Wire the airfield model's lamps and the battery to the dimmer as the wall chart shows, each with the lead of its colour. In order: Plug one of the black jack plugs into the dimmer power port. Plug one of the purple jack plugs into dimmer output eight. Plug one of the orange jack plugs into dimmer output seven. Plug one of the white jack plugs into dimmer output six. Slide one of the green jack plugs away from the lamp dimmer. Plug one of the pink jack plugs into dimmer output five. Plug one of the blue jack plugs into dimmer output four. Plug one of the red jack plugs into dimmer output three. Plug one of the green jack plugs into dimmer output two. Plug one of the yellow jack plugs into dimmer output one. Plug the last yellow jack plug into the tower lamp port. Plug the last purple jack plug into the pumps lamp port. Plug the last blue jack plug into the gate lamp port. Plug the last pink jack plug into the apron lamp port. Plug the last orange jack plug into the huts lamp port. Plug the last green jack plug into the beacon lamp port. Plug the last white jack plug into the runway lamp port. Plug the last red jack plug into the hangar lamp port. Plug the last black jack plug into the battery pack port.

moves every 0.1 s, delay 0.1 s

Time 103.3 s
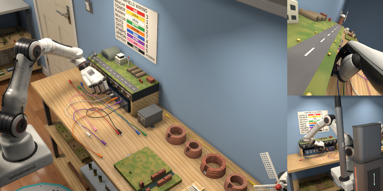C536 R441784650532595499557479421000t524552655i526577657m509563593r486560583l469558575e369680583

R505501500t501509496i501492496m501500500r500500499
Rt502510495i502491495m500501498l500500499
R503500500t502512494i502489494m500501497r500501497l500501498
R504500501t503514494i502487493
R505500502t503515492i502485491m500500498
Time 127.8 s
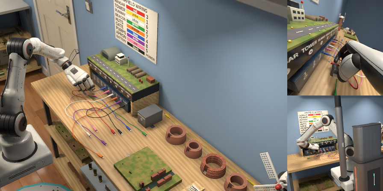C536 R419784661542591506558479421000t525552655i526578657m509564590r486561580l469559573e359680586

R518500510
R514500508
R509501504t501505498i501495498
R506500501t501504498i501496498r499501499
R505500500
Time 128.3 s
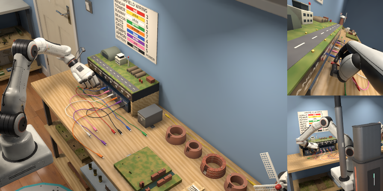C536 R427784667541591505557479421000t525552655i526578657m509564590r486561580l469559573e362684590

R504500500i500496498
R503500500t500504498
hold
R502500498
Rr500499500
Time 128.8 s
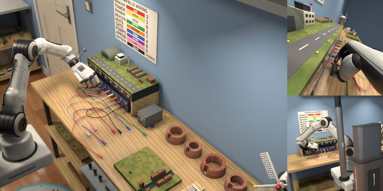C536 R428784668541591506557479421000t525552655i526577657m509564590r485561580l469559573e362685591

hold
R502500498t501505498i501495498m500499501
R503500499t501508497i501492496
R505500500t501509496r500501500
Rt502511495i502490494m500501499
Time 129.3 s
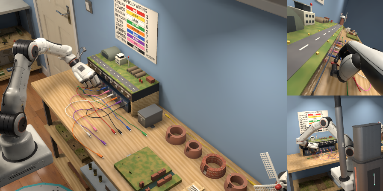C536 R429784668541591506557479421000t524552655i526577657m509563591r485560580l469559573e363685591

R504501500t503513494i503488493r500501499
R504501500t503515493i503486492
R505501500t503516492i503484491l500500499
R505500501t503518491i503482489
R507500502t503519490m500500499
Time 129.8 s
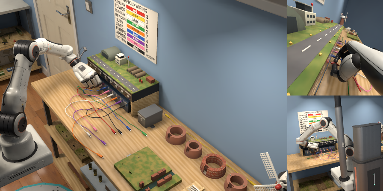C536 R430784669541591506557479421000t524553655i526578657m509564590r486561580l469559572e363685592

R508501502i504482488
R508501503
R508500503
R508500503
hold
